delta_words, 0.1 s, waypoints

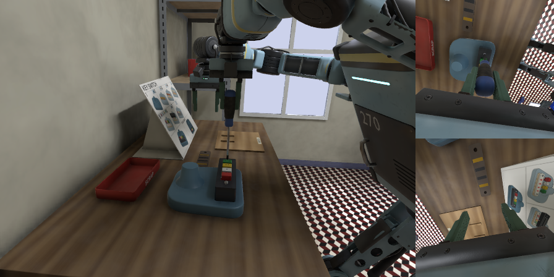R -2 182 905, 1 100 0, -100 1 10, 66. L 64 127 688, 1 100 0, 99 -1 -12, 29. Base. Camera 364, 1 31 95, 100 -2 0

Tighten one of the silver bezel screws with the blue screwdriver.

R right 0 tipaway 0 L down 3 cw 6 close 29 B500500500
